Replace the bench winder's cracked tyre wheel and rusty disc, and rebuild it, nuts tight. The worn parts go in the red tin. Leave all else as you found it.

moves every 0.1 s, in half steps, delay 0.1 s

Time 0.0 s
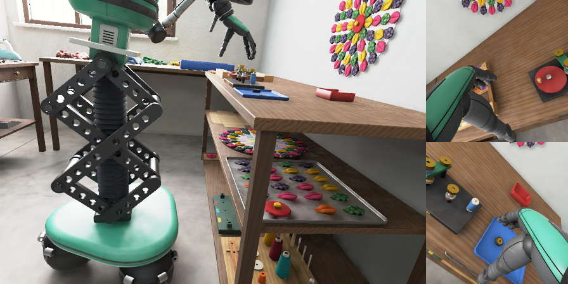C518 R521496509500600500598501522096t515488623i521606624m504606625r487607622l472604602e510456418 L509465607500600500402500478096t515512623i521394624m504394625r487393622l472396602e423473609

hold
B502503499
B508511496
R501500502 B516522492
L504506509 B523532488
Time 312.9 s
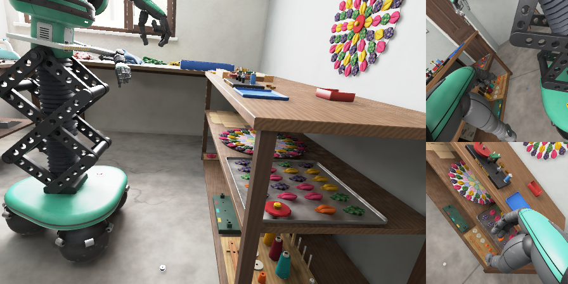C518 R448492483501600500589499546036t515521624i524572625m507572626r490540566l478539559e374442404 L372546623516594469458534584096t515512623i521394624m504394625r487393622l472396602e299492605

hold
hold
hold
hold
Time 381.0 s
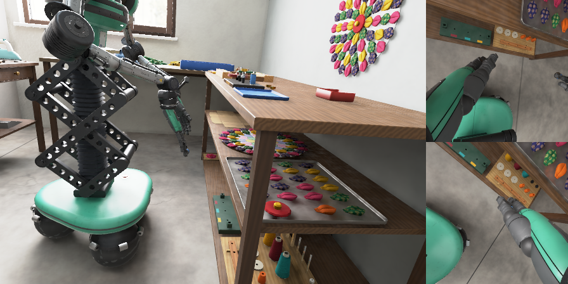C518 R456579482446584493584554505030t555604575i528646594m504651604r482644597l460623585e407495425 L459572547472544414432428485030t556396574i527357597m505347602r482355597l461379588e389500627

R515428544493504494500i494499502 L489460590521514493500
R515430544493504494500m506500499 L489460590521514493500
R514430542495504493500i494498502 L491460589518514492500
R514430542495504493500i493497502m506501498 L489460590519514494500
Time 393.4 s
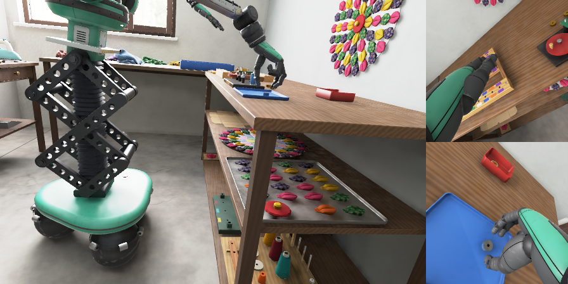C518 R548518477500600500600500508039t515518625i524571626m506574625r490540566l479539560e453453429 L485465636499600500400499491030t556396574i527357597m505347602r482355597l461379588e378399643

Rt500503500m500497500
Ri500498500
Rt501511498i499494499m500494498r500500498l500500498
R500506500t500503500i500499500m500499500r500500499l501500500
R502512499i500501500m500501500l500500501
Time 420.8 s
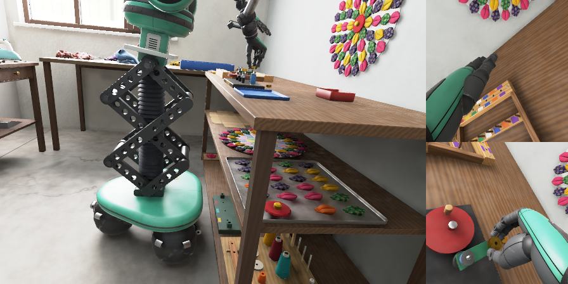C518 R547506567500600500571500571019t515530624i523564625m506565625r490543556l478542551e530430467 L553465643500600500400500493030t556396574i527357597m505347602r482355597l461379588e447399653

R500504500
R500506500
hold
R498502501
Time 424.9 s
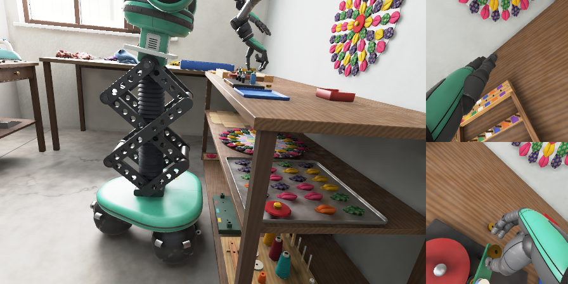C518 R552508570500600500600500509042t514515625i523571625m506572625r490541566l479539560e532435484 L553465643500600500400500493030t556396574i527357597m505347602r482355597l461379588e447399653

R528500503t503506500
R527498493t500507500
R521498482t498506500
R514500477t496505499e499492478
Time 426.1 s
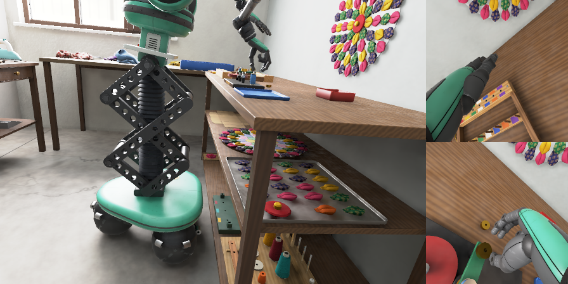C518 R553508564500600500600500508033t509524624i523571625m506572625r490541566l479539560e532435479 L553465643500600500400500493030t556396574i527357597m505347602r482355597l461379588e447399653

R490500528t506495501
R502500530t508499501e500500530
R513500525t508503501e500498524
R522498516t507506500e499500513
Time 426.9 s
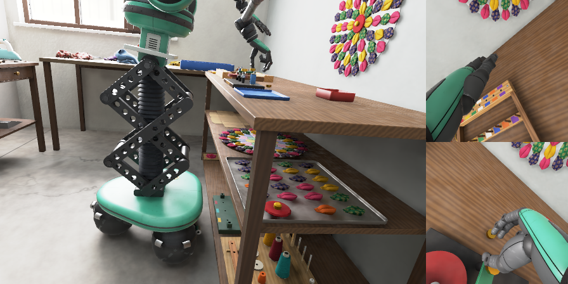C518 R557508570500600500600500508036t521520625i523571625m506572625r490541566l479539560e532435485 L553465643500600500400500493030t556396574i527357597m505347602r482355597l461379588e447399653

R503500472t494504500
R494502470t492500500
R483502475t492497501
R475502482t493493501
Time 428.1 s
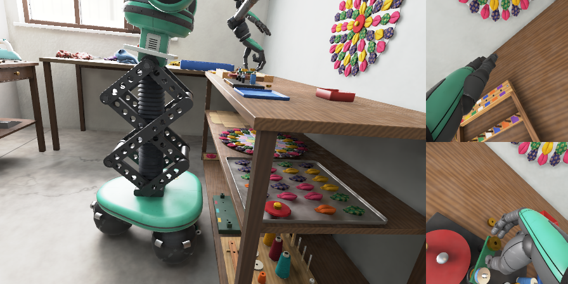C518 R548508567500600500600500508038t514519624i523571625m506572625r490541566l479539560e532434483 L553465643500600500400500493030t556396574i527357597m505347602r482355597l461379588e447400653

R501498502
R514500513
R527502523
R531500521
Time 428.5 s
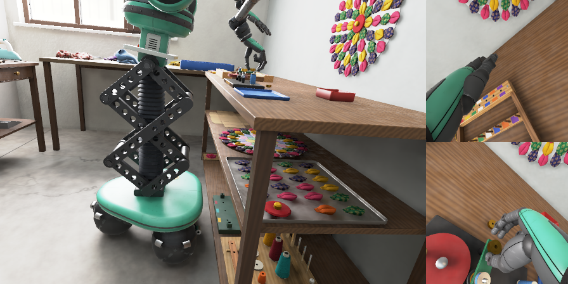C518 R550508568500600500600500508035t515521625i523571625m506572625r490541566l479539560e532434483 L553465643500600500400500493030t556396574i527357597m505347602r482355597l461379588e447399653

R530498513
R529500503t500507499
R529500492t498508499
R524500481t497508499
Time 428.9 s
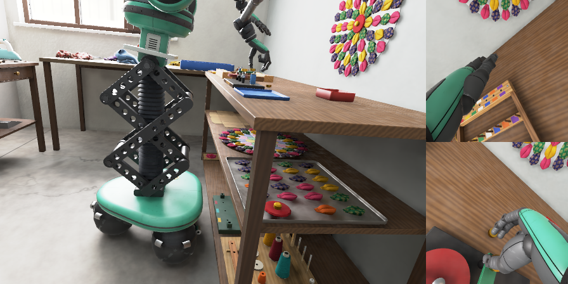C518 R556508571500600500600500508038t518518625i523571625m506572625r490541566l479539560e532436486 L553465643500600500400500493030t556396574i527357597m505347602r482355597l461379588e447399653

R519500472t495507499
R506502469t493503499
R494502470e499492477
R483500477t496497500e498492481
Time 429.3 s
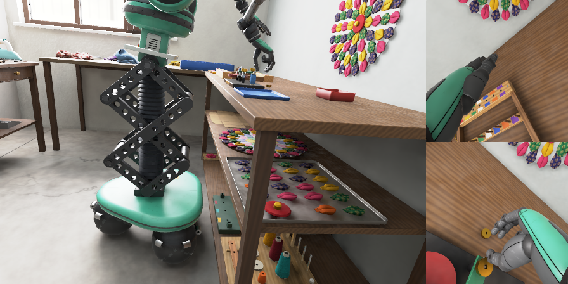C518 R559508566500600500600500508029t515528623i523571625m506572625r490541566l479539560e532436482 L554465643500600500400500493030t556396574i527357597m505347602r482355597l461379588e447400653

R476500484t498495501e499496487
R472500495t499495501e499496498
R472500506t501494501
R477500517t503493501
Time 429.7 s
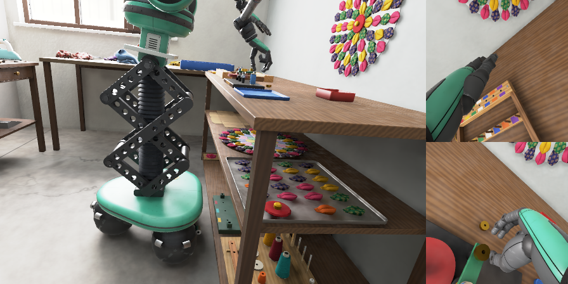C518 R554508563500600500600500508030t510527623i523571625m506572625r490541566l479539560e532434479 L554465643500600500400500493030t556396574i527357597m505347602r482355597l461379588e447399653

R481500526t504494501
R492500532t507496501
R505500533t508499501
R517498525t509503501
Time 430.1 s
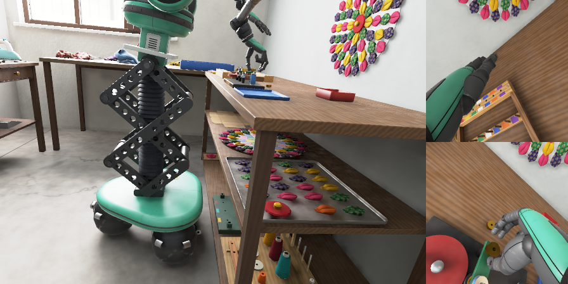C518 R551509568500600500600500509040t511516625i523571625m506572625r490541566l479539560e532435483 L553465643500600500400500493030t556396574i527357597m505347602r482355597l461379588e447399653

R524498516t507506500
R529500503t503507500
R527500493t500507499
R521500484t497505499
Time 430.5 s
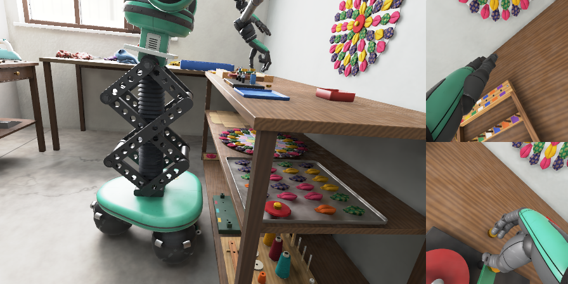C518 R556509571500600500600500508036t521520625i523571625m506572625r490541566l479539560e532436486 L553465643500600500400500493030t556396574i527357597m505347602r482355597l461379588e447399653

R516500476t495504499e499492478
R505500472t494502499
R494500470t493499500
R483502475t493497500
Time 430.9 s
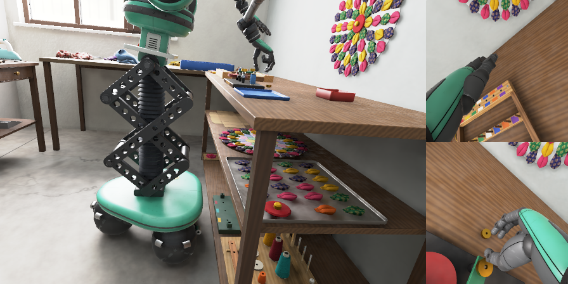C518 R559508566500600500600500508028t519528623i523571625m506572625r490541566l479539560e532435482 L553465643500600500400500493030t556396574i527357597m505347602r482355597l461379588e447399653

R473502483t494494501
R470500496t495492501
R467500505t498491502
R461500517t501491501
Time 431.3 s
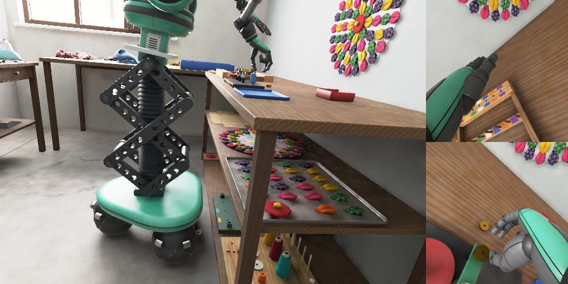C518 R554508563500600500600500508030t511527623i523571625m506572625r490541566l479539560e532435478 L554465643500600500400500493030t556396574i527357597m505347602r482355597l461379588e447399653

R459500522t503492501
R475500517t505495501e501496517
R492500506t503501500
Rt502504500
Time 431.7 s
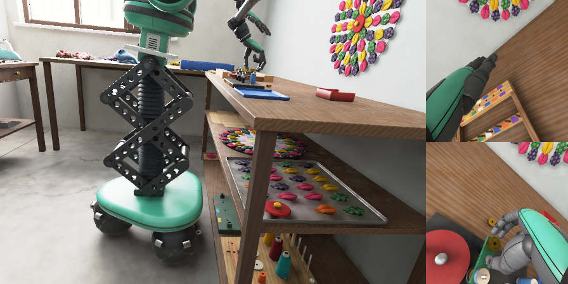C518 R548509567500600500600500508038t513518625i523571625m506572625r490541566l479539560e532435482 L553465643500600500400500493030t556396574i527357597m505347602r482355597l461379588e447399653

Rt502504500
hold
R498498501500494500500t501503500i500498501m500498500
R498498501500462500500t500504499i500499500m500498499l500500499
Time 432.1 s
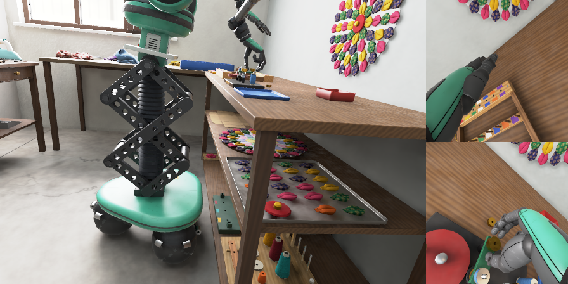C518 R548509566500600500600500509034t515522625i523571625m506572625r490541566l479539560e532435482 L553465643500600500400500493030t556396574i527357597m505347602r482355597l461379588e447399653

R500500500500426500500t501509499i500497500m500496499r500500498l500500498e495488439
R501500497500410500500t501513497i500494498m500493498r500500497l501500497
R498498496502422499500t500499500i500496500m500496500r500500501l500500501e490488441
R501498497502494499500t499496501i500497501m500497501r500500502
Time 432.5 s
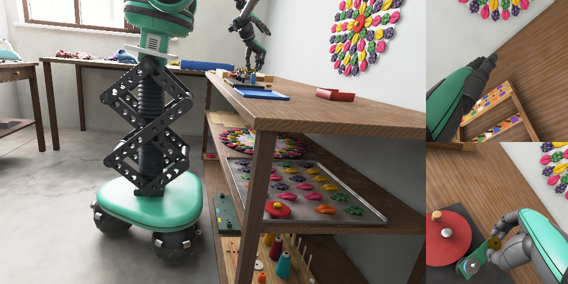C518 R548509566499600499582501557022t516529624i524567625m506567624r490541564l479539558e531433472 L553465643500600500400500493030t556396574i527357597m505347602r482355597l461379588e447400653

R501500502500574500500t499500500i500501500m500501500r500500502l500500502e509512551
R499502503501612502500t500507498i500498499m500499499r500500498l500501499e510520589
R499500503500618500500t501516496i499494498m500495498r500500497l501500497
R500500500500618500500r500500497l501500497e498528601
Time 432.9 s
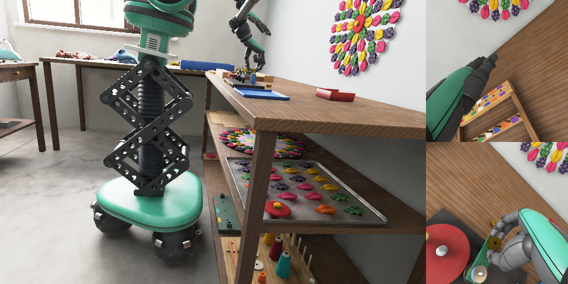C518 R548509566499600500600501509022t515528624i524566625m506566624r490541565l478539559e532435479 L553465643500600500400500493030t556396574i527357597m505347602r482355597l461379588e447399653

R500500500500620500500m500494498r500500497l501501497
R502502499498620501500r500500497l501501497e485574585
R501502497498618501500t501509498i500497499m500495499r500500498l500500499e481568576
R498502496498618501500t501503500i500499500m500499500r500500501l500499501e478514575
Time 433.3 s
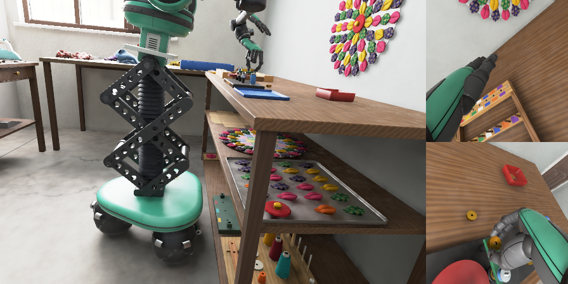C518 R548509567500600501569501428020t515530624i523564625m506565624r490540561l479540555e531445499 L553465643500600500400500493030t556396574i527357597m505347602r482355597l461379588e447399653

R497502499498602501500t500499500i500501500m500501500e479480563
R497502499498520501500i500502500m500502500r500500502e495488513
R499500498500430500500t500499500i500502500m500502500e514506461
R501498497502390499500e522510430
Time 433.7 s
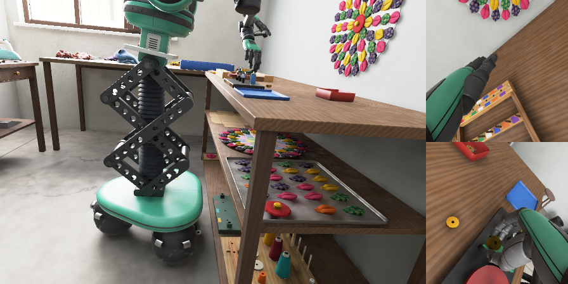C518 R548509567500600500537500407024t515528624i524566625m507567625r490540563l479539557e528446510 L553465643500600500400500493030t556396574i527357597m505347602r482355597l461379588e447399653

R502498499502382499500
R500496500499382498500t500500499
R499498498499382498500t498501499
R499498498500382500500
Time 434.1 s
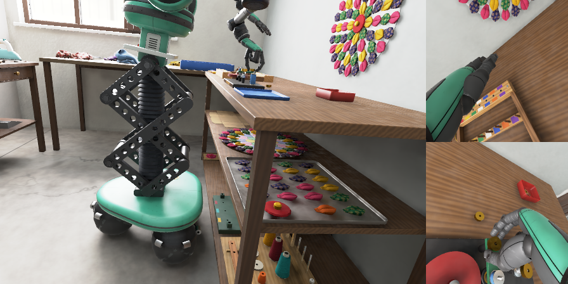C518 R548509567500600500595500470026t517526624i524567625m507568625r490540563l479539557e532444493 L553465643500600500400500493030t556396574i527357597m505347602r482355597l461379588e447399653

R499498498500382500500t498498501i500499501m500498501r500500503l500500503
R499498498502382499500i500497501m500496501e491482399
R501498497502398499500i500496500m500495500
R502500499502480499500t501504499i500499499m500498499
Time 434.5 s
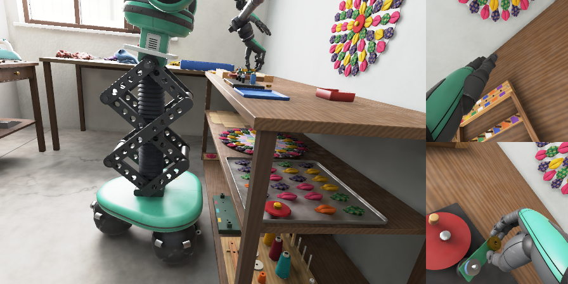C518 R548509566500600499584500554026t514525624i524566626m507566626r490540566l479539559e532440472 L553465643500600500400500493030t556396574i527357597m505347602r482355597l461379588e447399653

R501500502503570501500t501509498i499497498m500497498r500500498l500500498e508510549
R499502503501612502500t502514497i499494498m499496498r500500497l501500497
R501502502501620502500t502513497m499494498e505522602
R501502502500622500500i499494499r500500497l501501497
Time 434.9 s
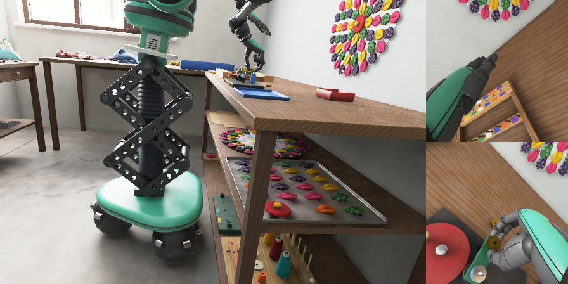C518 R548509566499600500599501510021t514529624i524565625m506565625r490540564l479539557e532441477 L553465643500600500400500493030t556396574i527357597m505347602r482355597l461379588e447399653

R500502500500622500500t503513497m500494498r500500497e490532602
R499502498498622501500m500492497l501500498
R499502498499622503500t503510498i499497499m500492497l500500499e479524588
R497504499499620503500t501503499i500499500m499500500r500500501e479488581
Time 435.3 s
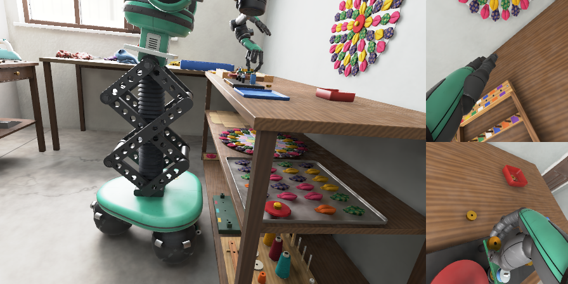C518 R548509567500600501570501429020t514529624i524563625m506565625r490540561l479540555e531448498 L553465643500600500400500493030t556396574i527357597m505347602r482355597l461379588e447399653

R497502499498612501500t499499500i500501500m500503501l500500501e478468570
R497500499498570501500t499498500m500504501
R498500501500526500500t500498500i500502500m500504501
Rt500498500m500504500
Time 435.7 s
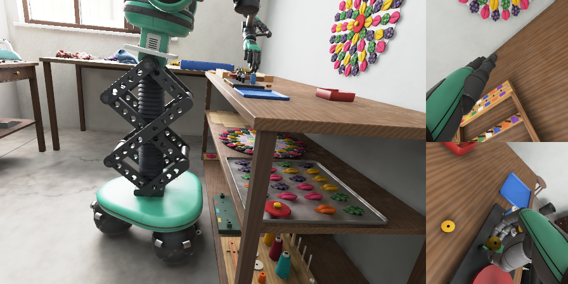C518 R548509566500600500513500401025t513527624i524565625m506568626r490540562l479539555e527445511 L553465643500600500400500493030t556396574i527357597m505347602r482355597l461379588e447399653

Ri500501500
R500500500500492500500
R502498499500456500500e508498479
R502496499500418500500e516504456
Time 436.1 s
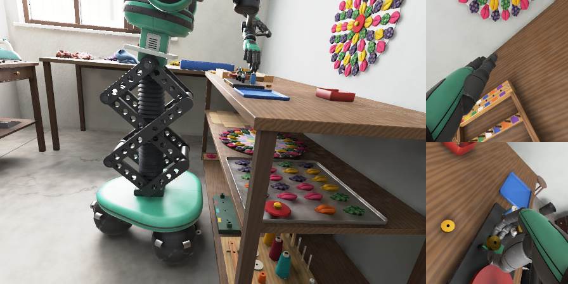C518 R548509567500600500519500402028t513525624i524567625m506571626r490540562l479539555e527446512 L553465643500600500400500493030t556396574i527357597m505347602r482355597l461379588e447399653

R500496500500400500500e520512441
R500498500501398497500t501500500i500501500m500499500r500500501l500500501e520508430
R500498500501398497500t502499500i500502500r500500502l500500502
R500498500499398498500
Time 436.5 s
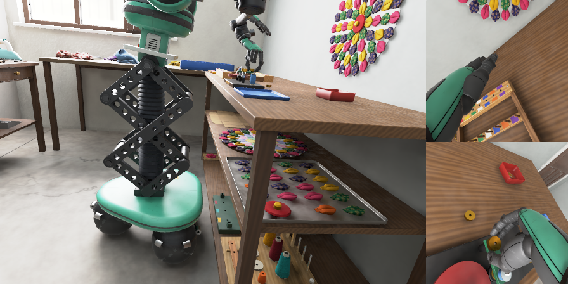C518 R548509567500600501580500441028t513525624i524567625m506570626r490540562l479539556e531447500 L553465643500600500400500493030t556396574i527357597m505347602r482355597l461379588e447400653

R499500498500398500500r500500502l500500502
R499498498500404500500t501502500i499498500m500496499r500500503l500500503
R499498498500440500500t501504500i499496500m500494499
R499498498500480500500i500496500
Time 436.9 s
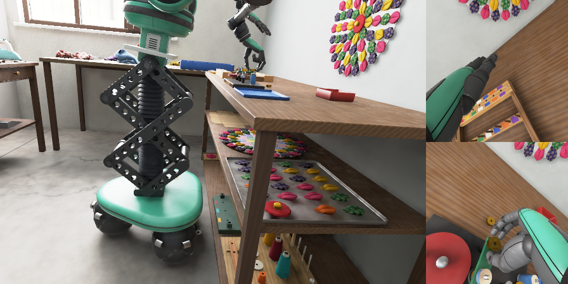C518 R548508566500600500600500508027t515526624i524568625m506568625r490540565l479539559e532442482 L553465643500600500400500493030t556396574i527357597m505347602r482355597l461379588e447399653

Rt500503500i500496500m500495500
Rt500498500i500501500m500496500
Rt502519494i498491497m500492496r500500498l500500498
Rt505539482i497481492m499483491r500500497
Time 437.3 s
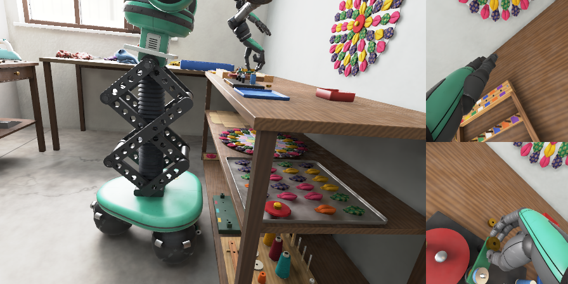C518 R548508566500600500599500512023t515527624i524566625m506564625r490540566l479539560e532442480 L553465643500600500400500493030t556396574i527357597m505347602r482355597l461379588e447399653

Rt506542479i497478492m499481490l501500497
R500500500500502500500t504536483i498481493m500484492r500500497
R501498502500516500500t505536483i497480493m500483492r500500497l501501497
R501498502500530500500t505537482i497480492e500500530
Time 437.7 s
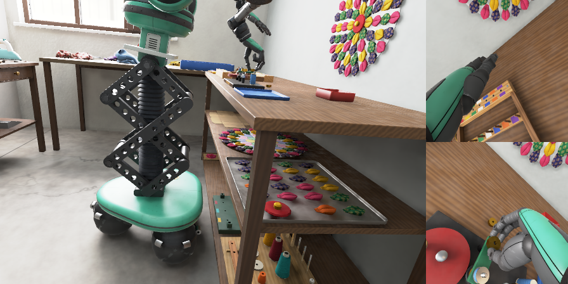C518 R548509566500600500600500510017t515531623i524564625m506562624r491540563l479539557e532442480 L553465643500600500400500493030t556396574i527357597m505347602r482355597l461379588e447399653

R502498504500536500500t506541479i496478491m499481490r500500497l500500498
R502496504500534500500t506541478m501481490l500500498
R501496502500522500500t507543476i496478490m502480489r499500497l500500498
Rt506540478i497479491m502481490l500501498
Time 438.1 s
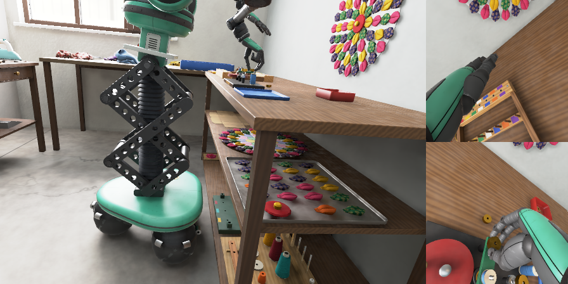C518 R548508567500600500599500485017t514531623i524563625m505563624r491540560l479540554e532443486 L553465643500600500400500493030t556396574i527357597m505347602r482355597l461379588e447399653

Rt506539480i497480492m499481490r500501498l500501498
Rt506537482i497481493m498482491
R502498504502502499500t505533484i496484494m498484492r500501499
R503498503500516500500t505531486i496485494r499501499l500501499
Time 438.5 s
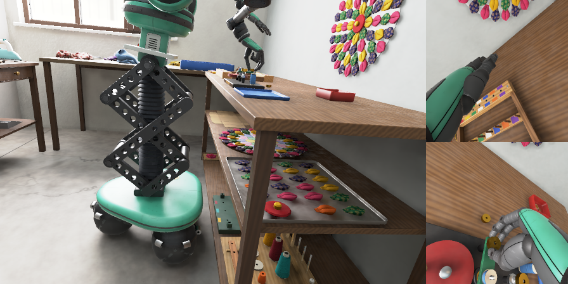C518 R548508567500600500599500484016t514531623i525562625m504563624r490541557l478541552e532443487 L553465643500600500400500493030t556396574i527357597m505347602r482355597l461379588e447399653

R503496503500526500500t506530487i496486495m501485493
R502496504500520500500r500501499
Rt506530487r500502499
Rt506529488m501485493
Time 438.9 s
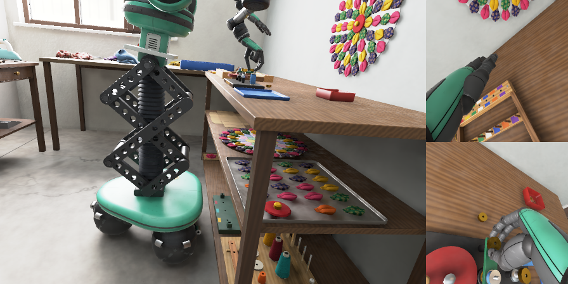C518 R548508567500600500596500470017t514531623i524563625m505563625r490542556l478542551e532445490 L553465643500600500400500493030t556396574i527357597m505347602r482355597l461379588e447399653

hold
R501496502502502499500t506530487
R503496503502516499500
R503498503500528500500
R502498504500520500500t506532486i497484494
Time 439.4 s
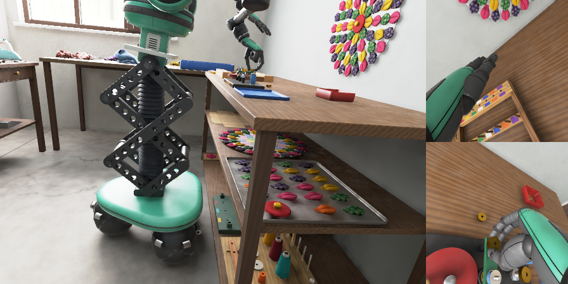C518 R548508567500600500594500466017t514530623i524563625m506563625r490543556l478542551e532445491 L553465643500600500400500493030t556396574i527357597m505347602r482355597l461379588e447399653

hold
hold
R503498503500516500500e498494516
R503498503500532500500
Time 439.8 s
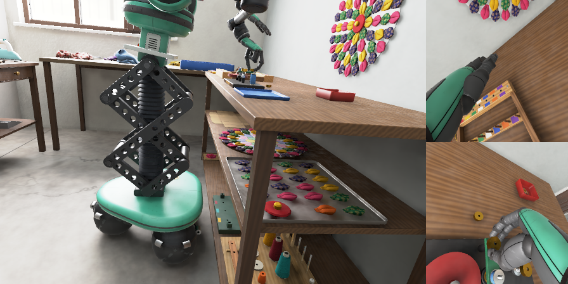C518 R548508567500600500590500457017t514531623i524563625m506563625r490543556l478542551e532447493 L553465643500600500400500493030t556396574i527357597m505347602r482355597l461379588e447399653

R503498503500538500500
R503498501500534500500
R503498501500522500500
hold
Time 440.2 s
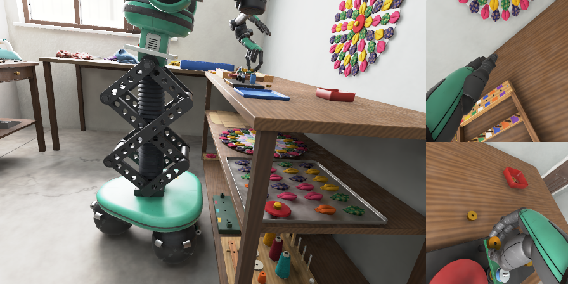C518 R548508567500600500577500437017t514531623i524563625m506563625r490543556l478542551e531448499 L553465643500600500400500493030t556396574i527357597m505347602r482355597l461379588e447399653

hold
R503498501500516500500
R503498501500532500500t508531486m499484492
R503498501500536500500e492506523
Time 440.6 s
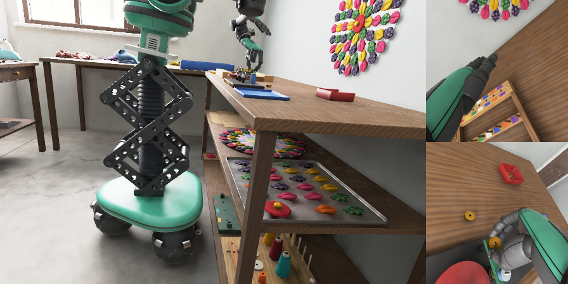C518 R548508567500600500572500431017t514531623i524563625m506563625r490543556l478542551e530449501 L553465643500600500400500493030t556396574i527357597m505347602r482355597l461379588e447399653

R504498500502534499500e494492522
R504498500502522499500t508532485m501484492
hold
Rt509534484i497483493m501483492
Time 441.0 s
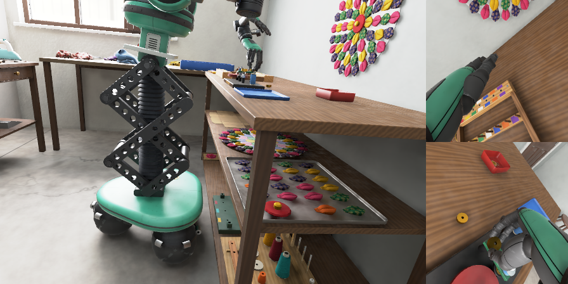C518 R548508567500600500555500416017t514531623i524563625m504563624r490543556l478542551e529449505 L553465643500600500400500493030t556396574i527357597m505347602r482355597l461379588e447399653

R503498501500502500500
hold
R503498501500508500500t507526490i497487496m500487495e500492504
R502500499501550502500t502509498i499496499m500495499e491476530
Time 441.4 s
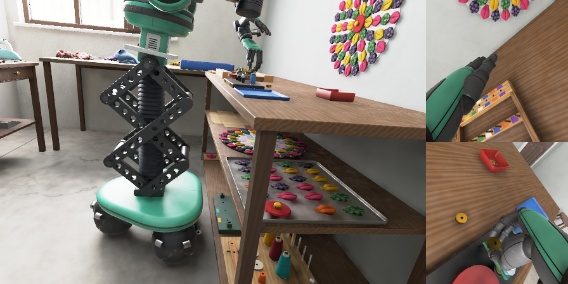C518 R548508567500600500553500415017t514531623i525562625m505563624r490543556l478542551e529449505 L553465643500600500400500493030t556396574i527357597m505347602r482355597l461379588e447399653

R499502498501586502500t500499500i500501500m500501500e484470548
R497502499500564500500t500499500i500501500
R498502501500524500500t502499500i499502500m500502500
Rt502498500i499502500m500502500
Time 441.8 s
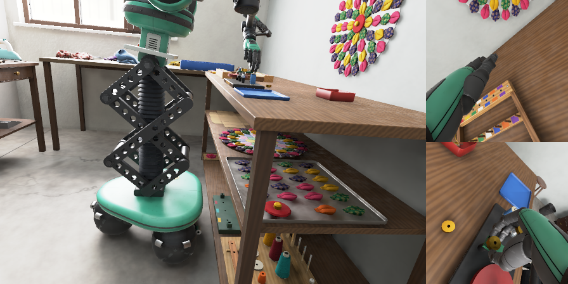C518 R548509567500600500514500401021t512529624i526565625m505565625r490543556l478542551e527445512 L553465643500600500400500493030t556396574i527357597m505347602r482355597l461379588e447399653

Rt502496500i500503500m500504500
hold
R500500500500494500500t501497500i500501500m500501500r500499501l500500501
R499500498500458500500i499501500r500498504l501498503e509498476
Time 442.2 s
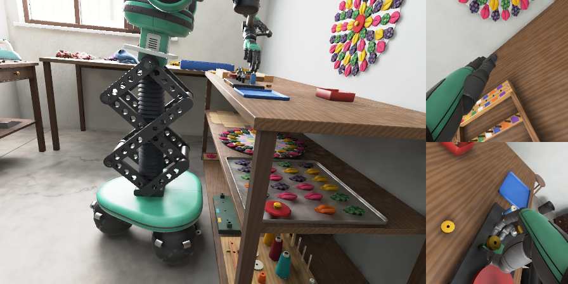C518 R548509567500600500513500401028t514525624i525568625m505569625r490543556l478542551e526445512 L553465643500600500400500493030t556396574i527357597m505347602r482355597l461379588e447399653

R501498497500420500500m501500500l501497504e517506453
R499498498500402500500i499501500r500499506l500499503e519514439
R499498498502398499500l500499502e520508430
R500498500501398497500t501500501l500500502
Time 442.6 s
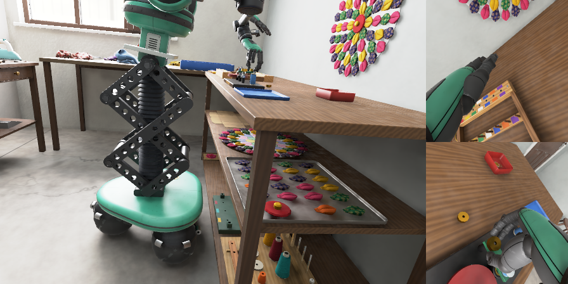C518 R548509567499600500567500425030t514524624i524569625m506569625r490541561l478540555e529447504 L553465643500600500400500493030t556396574i527357597m505347602r482355597l461379588e447399653

R500498500499400498500r500500502
R499500498500400500500r500500502l500500502
R499498498500400500500r500500502
R499498498500400500500r500500502l501500502e499478411
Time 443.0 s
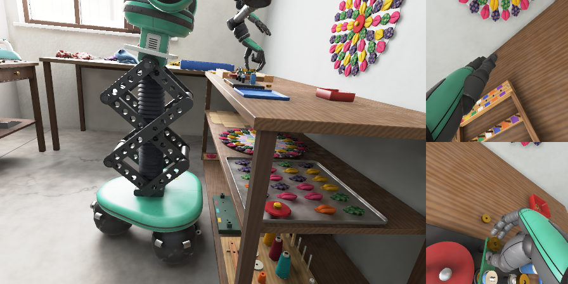C518 R548509567500600500600500493030t515524625i524569625m506569625r490541564l478539557e532443487 L553465643500600500400500493030t556396574i527357597m505347602r482355597l461379588e447399653

R499498498502406499500t500503500i500498500m500498500r500499502l501500502
R499500498502440499500t500506500i500496500m500496500
R500500500i500496500m500496500
Rt500505500i500496500m500495500
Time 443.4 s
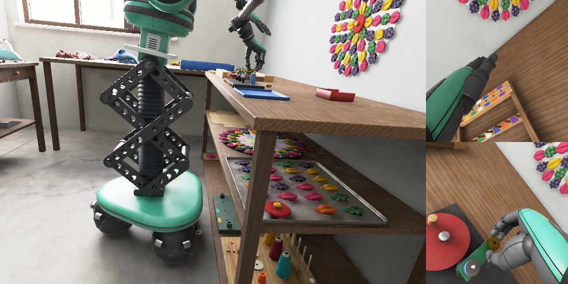C518 R548508566501600500589500546024t515528625i524567625m506566625r490540566l479539559e531440471 L553465643500600500400500493030t556396574i527357597m505347602r482355597l461379588e447399653

Rt500501500i500499500m500501500
Rt502521493i498491497m500491496r500501498l500500499
Rt505540480i497481493m499482491r500500497l500500497
R500500500500500500500t508549470i496475489m499476487
R501498502500502500500t508548470i496474489r500500497
